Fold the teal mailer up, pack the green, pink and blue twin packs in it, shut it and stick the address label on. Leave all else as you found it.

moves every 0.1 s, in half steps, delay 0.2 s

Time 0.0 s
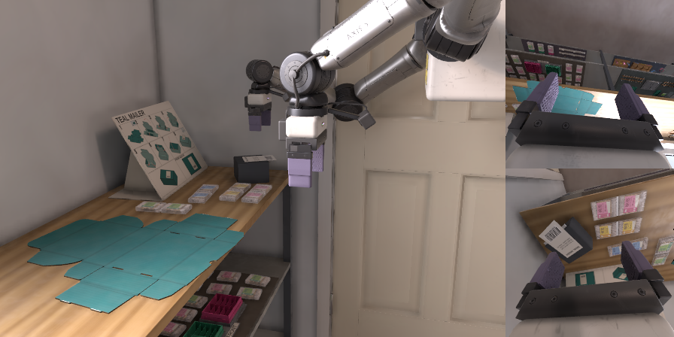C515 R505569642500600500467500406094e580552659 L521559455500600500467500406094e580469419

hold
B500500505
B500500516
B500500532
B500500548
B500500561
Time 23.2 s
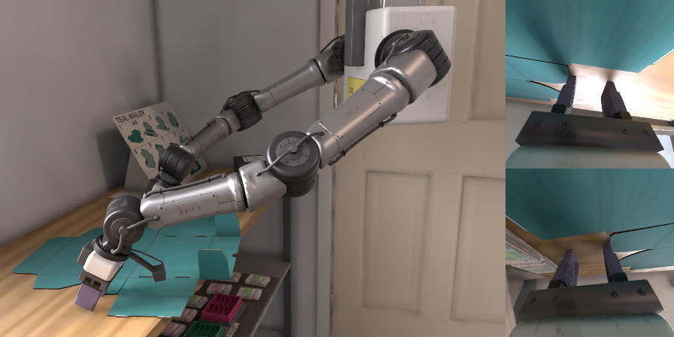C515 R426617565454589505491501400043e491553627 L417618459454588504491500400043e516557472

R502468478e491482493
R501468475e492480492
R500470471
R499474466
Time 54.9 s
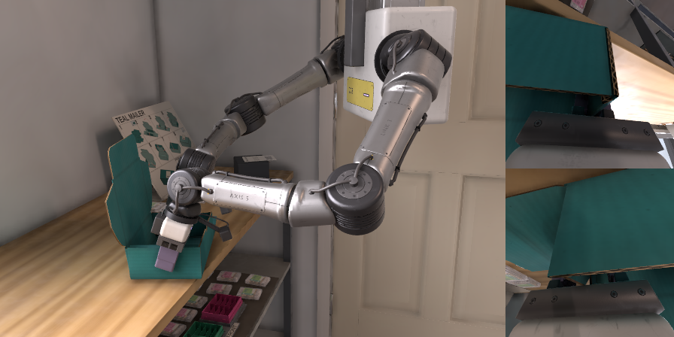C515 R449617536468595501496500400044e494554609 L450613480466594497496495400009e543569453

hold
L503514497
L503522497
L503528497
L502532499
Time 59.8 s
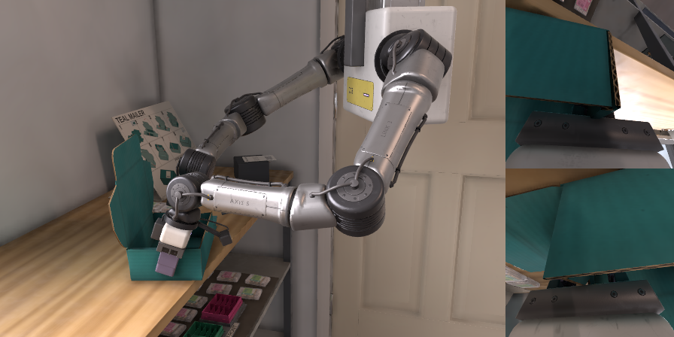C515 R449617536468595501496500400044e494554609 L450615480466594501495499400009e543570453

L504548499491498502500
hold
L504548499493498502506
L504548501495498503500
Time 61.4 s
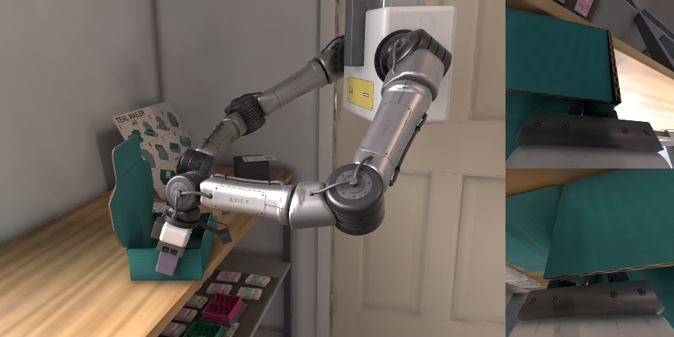C515 R449617536468595501496500400044e494554609 L450615480467594501496500400015e543569453

L501500498
hold
hold
hold
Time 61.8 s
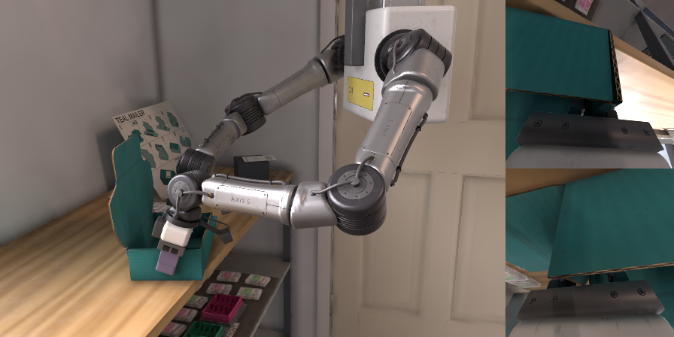C515 R449617536468595501496500400044e494554609 L450614480466594501496500400015e543569453

hold
hold
L504502501
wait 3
R506472502501500502516 L500504500500500500485
R507436504501500504500 L502506501
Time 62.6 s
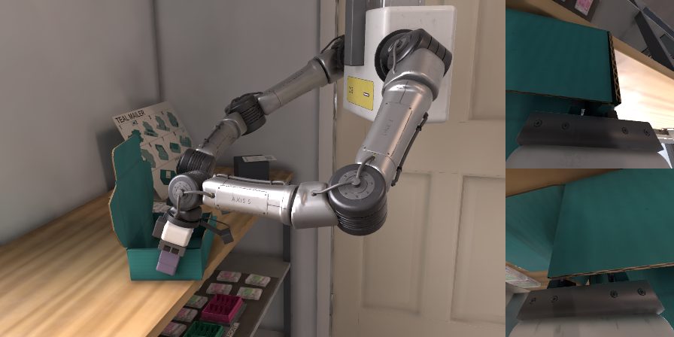C515 R449617536468595501496500400044e494553609 L451614480466594501496500400015e544569452

R506404510e472456532
R504404522501502504540e472452540 L500504500
R508430554501502502537e477466566
R509468588e486488596
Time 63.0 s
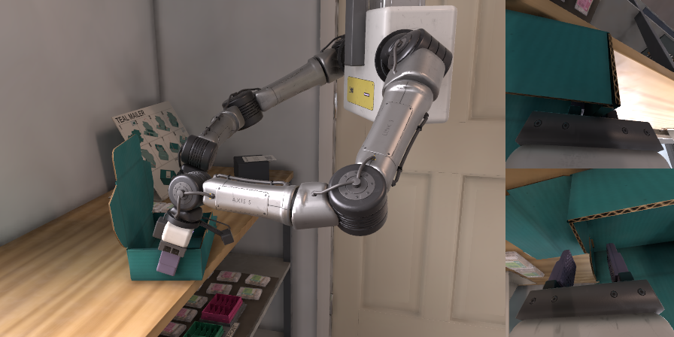C515 R450606537467594501496500400057e491549613 L451615480466594501496500400015e544569452

R509494610500500500500e494500610 L501504502502500501500
R508504612e502502613 L501504502504500501500
R508510612e509498610 L500504500504500499500
R508512612 L500504500506500500500
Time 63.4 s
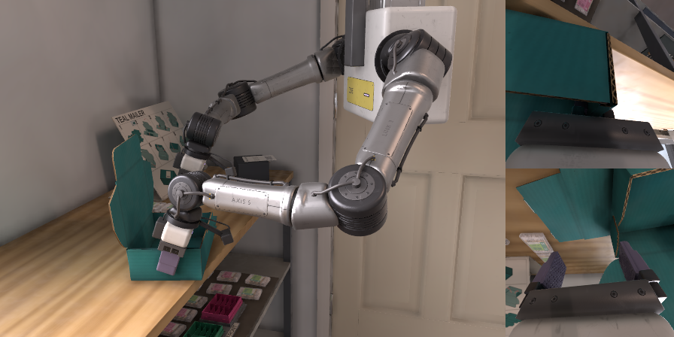C515 R452596552466594501496500400093e488545630 L451615480466594502496500400009e544569452

R507510614
R509514610 L502504501504498499500
R508538590 L502504501506498500500
R504564566 L502504501506500500500
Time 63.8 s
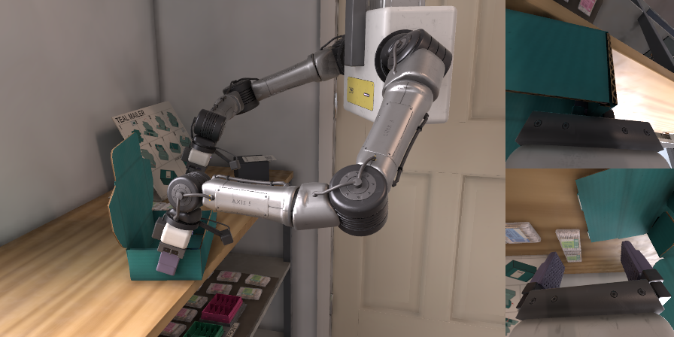C515 R454598575466594501496500400094e491545653 L451615480466594505495503400009e544569452

R503576534e519524520 L501504498506500500500
R502566515
R501538504
L502504501502500501500
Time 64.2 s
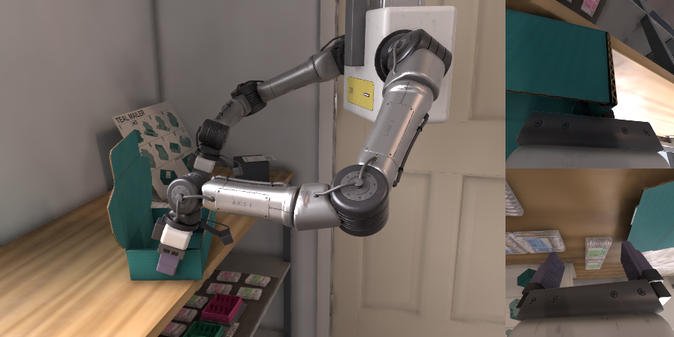C515 R456609590466594501496500400094e497548665 L451614480466594508496507400009e544569452

R500500500
hold
hold
hold
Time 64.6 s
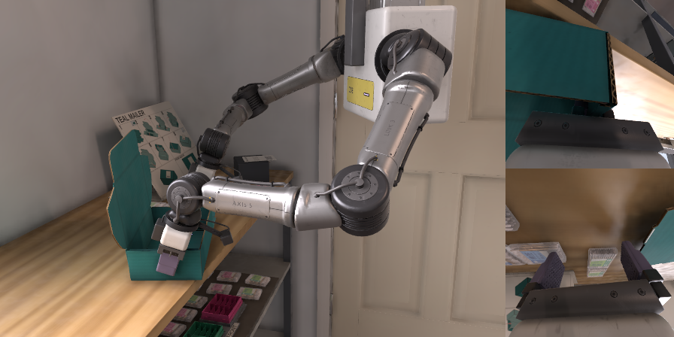C515 R456614590466594501496500400094e498550665 L451614480466594509496508400009e545569452

R499496481
R500490463
R500478454 L502504501498500499500
R499470458
R499464452 L501504511498500499500
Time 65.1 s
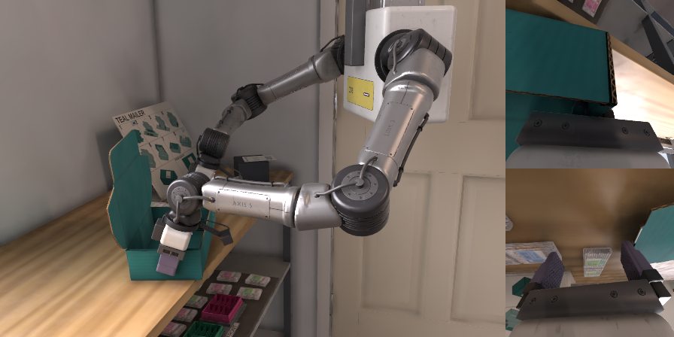C515 R455613587466594501496500400093e497551661 L451614480466594509496508400009e545569452

R501470444 L500504515498500499500
R502490442e484498452 L501504513500502500500
R500518448e489508449 L501504513500502500500
R501542467 L501504513498500499500
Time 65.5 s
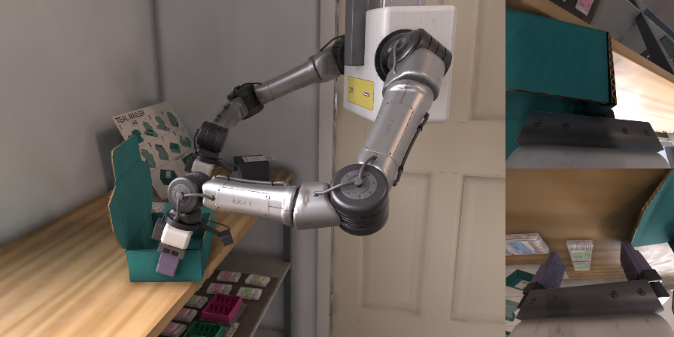C515 R455606578466594502496500400091e493549655 L451615479466594503496502400009e544569452

R504560487 L501504511498500499500
R506572502 L503504511500500500500
R509574507 L504504509
R505532495
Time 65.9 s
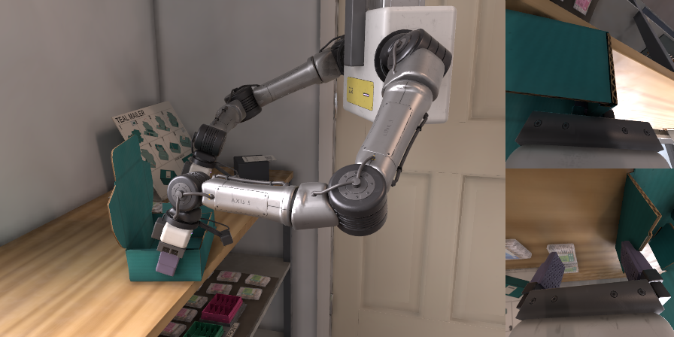C515 R454608569465594497496496400093e492551648 L450615479466594501495500400009e544569452

R499484487
R499464481
R499456475
R501454467e486476477
